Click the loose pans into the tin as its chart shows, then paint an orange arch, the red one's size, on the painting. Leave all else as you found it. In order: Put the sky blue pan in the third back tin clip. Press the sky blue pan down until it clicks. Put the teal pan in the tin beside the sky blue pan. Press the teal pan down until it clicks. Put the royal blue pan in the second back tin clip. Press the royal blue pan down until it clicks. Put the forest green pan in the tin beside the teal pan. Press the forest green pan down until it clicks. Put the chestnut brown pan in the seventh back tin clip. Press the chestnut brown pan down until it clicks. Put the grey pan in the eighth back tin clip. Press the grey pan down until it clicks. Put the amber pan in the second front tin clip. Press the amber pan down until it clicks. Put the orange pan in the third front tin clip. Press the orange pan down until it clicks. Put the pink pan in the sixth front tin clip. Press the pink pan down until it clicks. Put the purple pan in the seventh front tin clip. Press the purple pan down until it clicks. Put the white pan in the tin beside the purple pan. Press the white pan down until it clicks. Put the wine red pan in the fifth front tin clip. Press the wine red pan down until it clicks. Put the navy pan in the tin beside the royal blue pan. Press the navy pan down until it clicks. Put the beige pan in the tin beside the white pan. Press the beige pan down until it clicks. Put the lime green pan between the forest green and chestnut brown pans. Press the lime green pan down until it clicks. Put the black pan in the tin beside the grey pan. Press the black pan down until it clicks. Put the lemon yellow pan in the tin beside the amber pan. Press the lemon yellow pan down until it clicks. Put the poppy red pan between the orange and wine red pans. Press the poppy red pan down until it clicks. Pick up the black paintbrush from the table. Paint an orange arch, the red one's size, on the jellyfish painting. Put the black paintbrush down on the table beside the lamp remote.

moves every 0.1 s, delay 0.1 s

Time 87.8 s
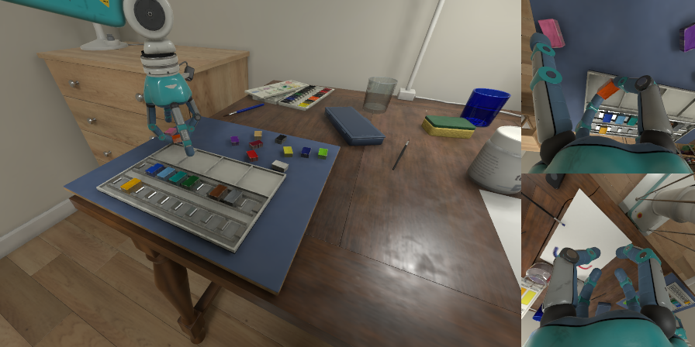C537 R590515252500600500412500548034t500476623i524500623m500524623r476500623e635462195 L453555352500600501579500562024t500519622i586500617m500482622r412500615e391480319 E529537

L492500440499473500500i496500503r506500503
L492502443499474499500r506500503
L494503455499479499500i501500500r506500503
L496503468499486500500r506500503
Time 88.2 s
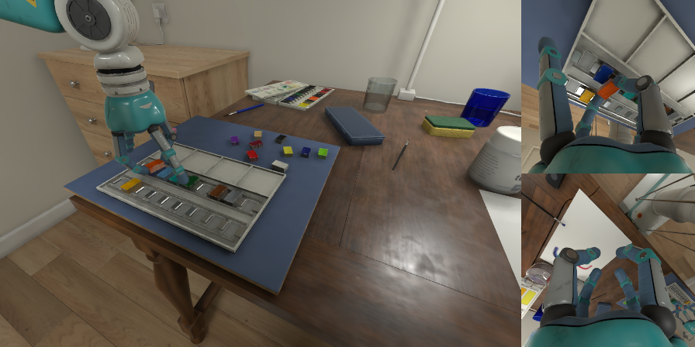C537 R590515252500600500412500548034t500476623i524500623m500524623r476500623e635462195 L449556328500600500550500586024t500519622i582500620m500482622r420500619e383478313 E529537

L498502484499493500500
L499500495
hold
hold
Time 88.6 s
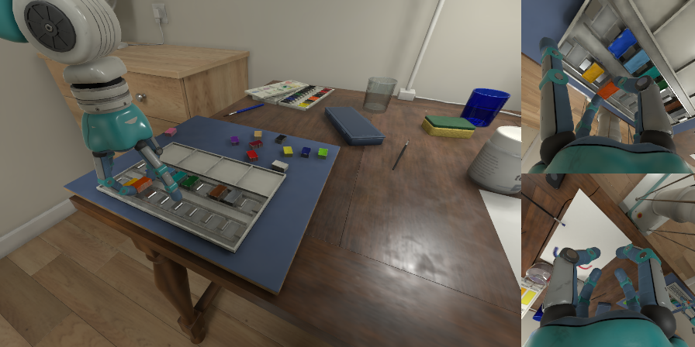C537 R590515252500600500412500548034t500476623i524500623m500524623r476500623e635462195 L449557322500600500542500591024t500519622i583500619m500482622r424500622e382479312 E529537

hold
L499502499e501499501
L499505499e502499502
L499505500e502502501
L499504500t500493497m500508497
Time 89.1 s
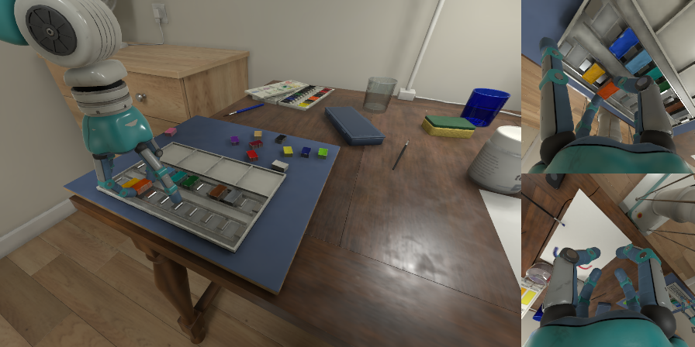C537 R590515252500600500412500548034t500476623i524500623m500524623r476500623e635462195 L449558322500600500542500591024t500519622i583500619m500482622r424500622e383478313 E529537

Lt500498499i501500500m500503499
L500500499t500501500m500499500
Lt500502500m500498500
Lt500502500
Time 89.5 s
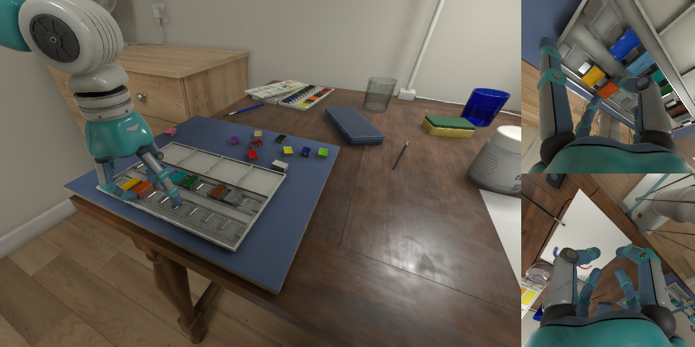C537 R590515252500600500412500548034t500476623i524500623m500524623r476500623e635462195 L449559322500600500542500591026t500520623i583500619m500481623r425500622e382479313 E529537

Li499500501
L500497500i500500501m500499500r499500499
L500490500t500501500i504500497m500498500r493500497
L499483498i506500495r486500492
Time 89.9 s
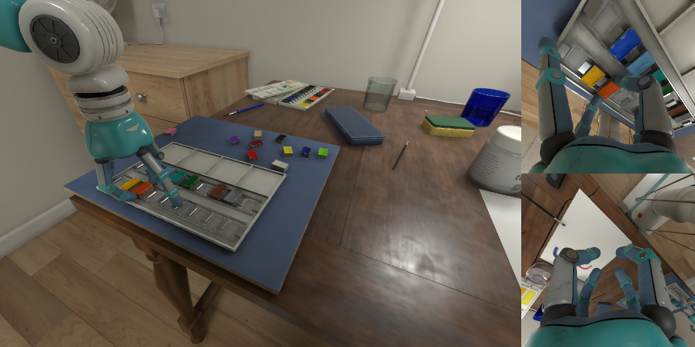C537 R590515252500600500412500548034t500476623i524500623m500524623r476500623e635462195 L449559322500600499542500591029t500522623i583500619m500479622r424500622e382478312 E529537

L493487488i510500492m500498500r486500492
L489495479i510500492m500498501r489500492
L491502483t500501501i508500494r491500493
L497505494
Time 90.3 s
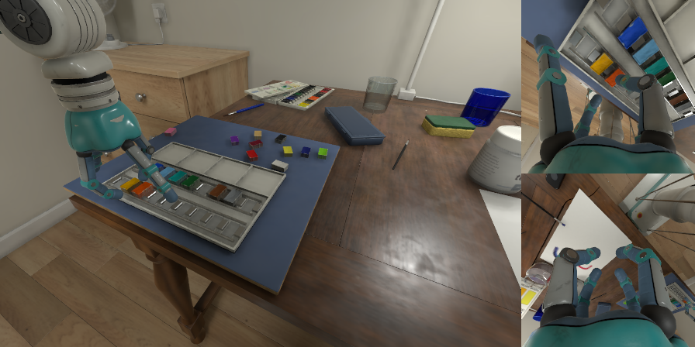C537 R590515252500600500412500548034t500476623i524500623m500524623r476500623e635462195 L446555318500600500542500591032t500523623i587500616m500477623r411500614e380475310 E529537

L500506499t500501500
L500506500r498500498
L500508500i503500497
L500512499i503500497r499500499
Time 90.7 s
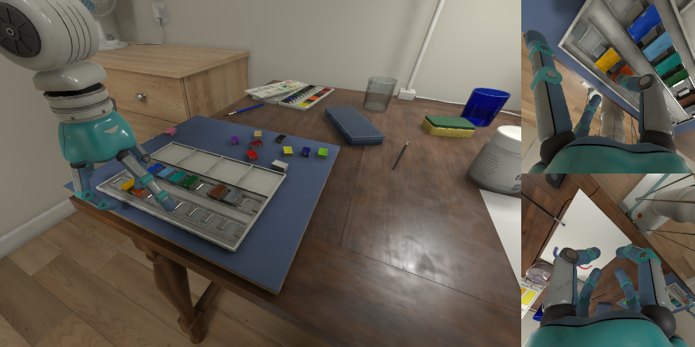C537 R590515252500600500412500548034t500476623i524500623m500524623r476500623e635462195 L446557316500600500542500591033t500522622i591500613m500476623r405500609e379477310 E529537

L499511498
Lt500504504i504500497
Lt500506505
Lt500507505
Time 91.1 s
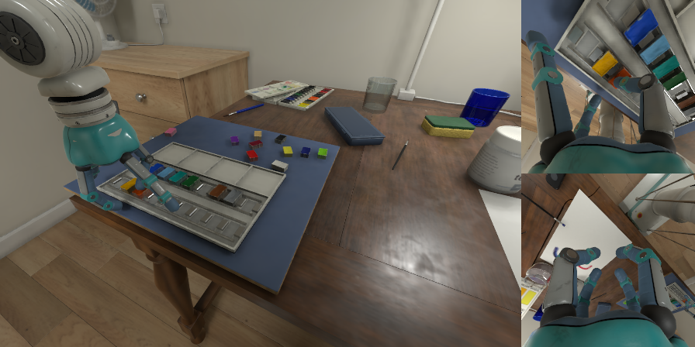C537 R590515252500600500412500548034t500476623i524500623m500524623r476500623e635462195 L446558317501600502542497591030t500519620i591500613m500476623r404500608e379477310 E529537

L498508495t500508505i503500497
L498501496t500509505i503500497
L498493496t500509505
L499487498t500508504i502500498
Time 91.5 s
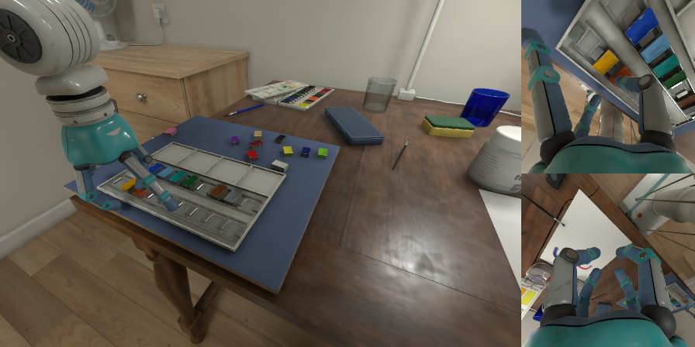C537 R590515252500600500412500548034t500476623i524500623m500524623r476500623e635462195 L446557316500600501542499591034t500523624i593500611m500476623r404500608e379476310 E529537

L500482502t500502501
L499485514500498501500t500497498
L497492529500496501500t500495497i502500498
L496497543500495500500
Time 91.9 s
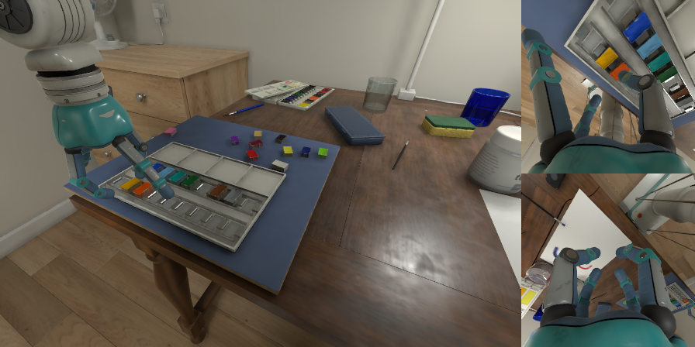C537 R590515252500600500412500548034t500476623i524500623m500524623r476500623e635462195 L446552319500600500541500591038t500528626i592500612m500476623r404500608e379473310 E529537

L496498553500494500500i502500498
L496499557500493500500i505500496
L496499557500493500500
L496499556500493500500
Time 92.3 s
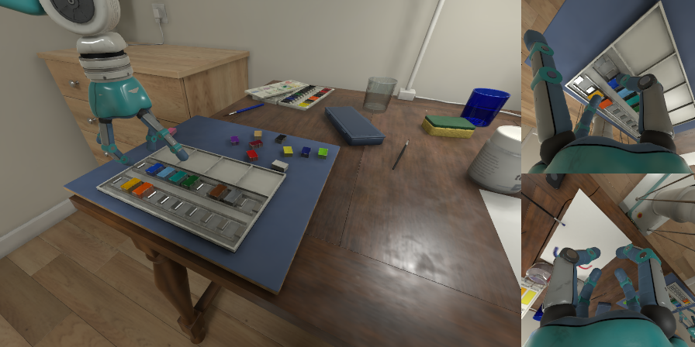C537 R590515252500600500412500548034t500476623i524500623m500524623r476500623e635461195 L444551340500600500533501595034t500524623i592500613m500476623r404500608e382474313 E529537

L496499557501493501500
L496501557501493501500e524510516
L495502555501493501500
L496502544501494500500
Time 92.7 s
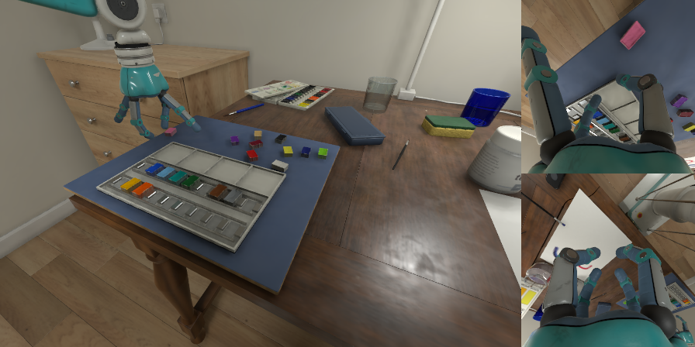C537 R590515252500600500412500548034t500476623i524500623m500524623r476500623e635462195 L441552367500600499521501598034t500524623i596500609m500476623r404500608e393480320 E529537

L497502530501496500500
L498500515
L499499504
hold
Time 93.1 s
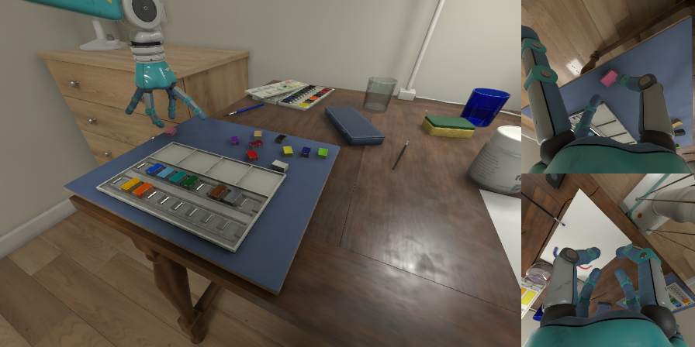C537 R590515252500600500412500548034t500476623i524500623m500524623r476500623e635462195 L440553378500600499516501599034t500524623i596500609m500476623r404500608e398482323 E529537

hold
L500506500501498500500
L500512499500497500500
L499515499500498500500
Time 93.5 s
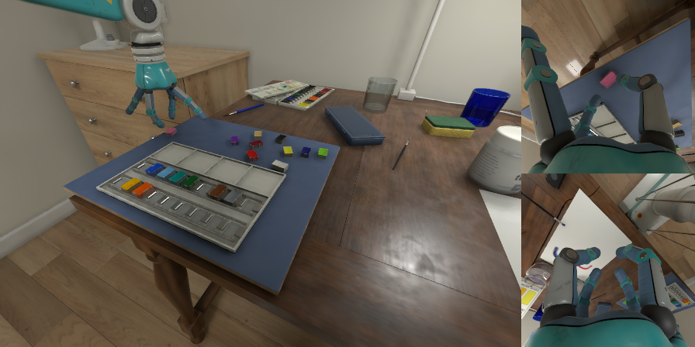C537 R590515252500600500412500548034t500476623i524500623m500524623r476500623e635462195 L440555378500600500515500599034t500524623i596500609m500476623r404500608e399483323 E529537

L499513500t500496500m500505500
L500511499t500495500
L500508499t500495500m500506500
Lt500498499m500502499
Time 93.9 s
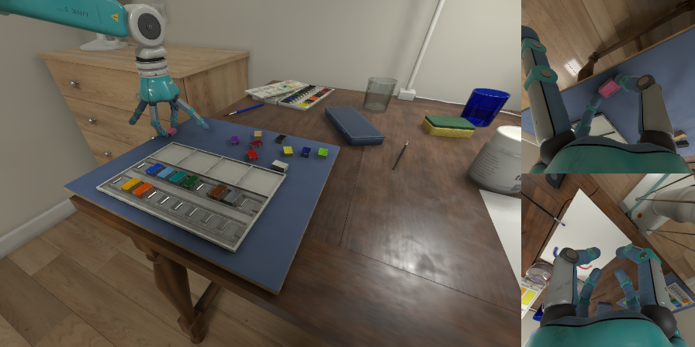C537 R590515252500600500412500548034t500476623i524500623m500524623r476500623e635462195 L440560378500600500514500599029t500521623i596500609m500479624r404500608e400486323 E529537

L499501499t500496498i499500500m500507497r501500501
L499494499t500493496i497500502m500511495r503500503
L500485497t500491496i495500504m500514494r505500504
L505481487500501500500i495500504r505500504
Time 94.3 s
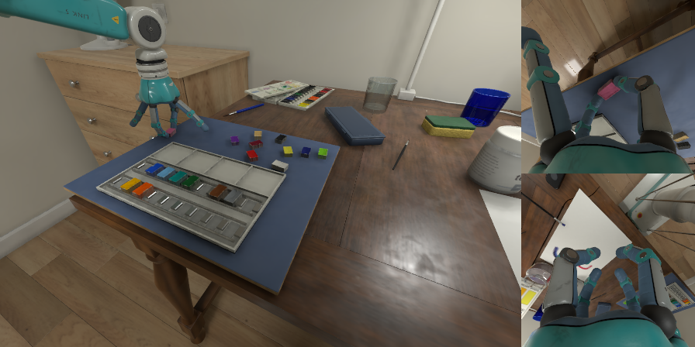C537 R590515252500600500412500548034t500476623i524500623m500524623r476500623e635462195 L440559378500600500514500599025t500519622i592500612m500481623r405500610e399484323 E529537

L510485473500503500500i496500503r505500504
L515492461500505500500i497500502m500512495r505500504
L518496453500506500500r506500504
L520498449499506499500r506500504
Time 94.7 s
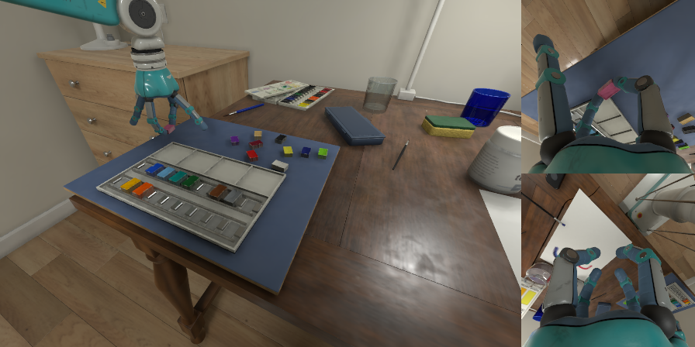C537 R590515252500600500412500548034t500476623i524500623m500524623r476500623e635462195 L446554366500600500519500598024t500519622i585500618m500482622r411500614e393481320 E529537

L520499448499506499500i501500499r506500504
L520499448500507500500r506500503
L520498449500507500500r506500503
L520498449499507500500
